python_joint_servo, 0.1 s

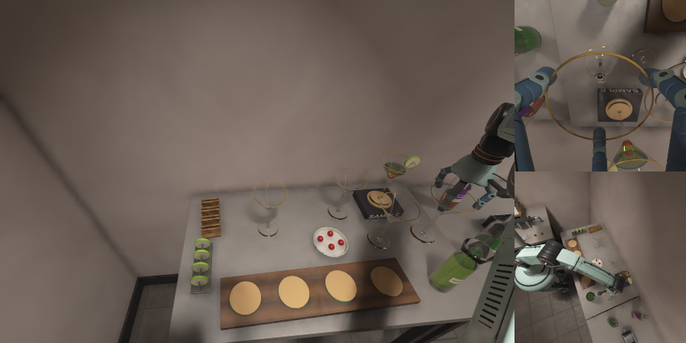R joints 41 41 66 4 69 -102, 472 -403 237, 0 0 -100, 49 87 0, 102, tips 0 -63 147, 50 28 147, -50 28 147. Torso joints 311. Base. Camera 54 203 751, 75 -6 -66, -8 -100 0
arm.servo_j([0.710, 0.720, 1.149, 0.064, 1.203, -1.785])
arm.gripper.move(0.102)
arm.move_thumb(0.000, -0.063, 0.147)
arm.move_index(0.050, 0.028, 0.147)
arm.move_middle(-0.050, 0.028, 0.147)
torso.move(0.311)
base.move(0.000, 0.000, 0.000)

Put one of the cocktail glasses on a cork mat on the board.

arm.servo_j([0.712, 0.584, 1.347, 0.065, 1.144, -1.791])
arm.gripper.move(0.087)
arm.move_thumb(0.000, -0.057, 0.147)
arm.move_index(0.042, 0.022, 0.147)
arm.move_middle(-0.042, 0.022, 0.147)
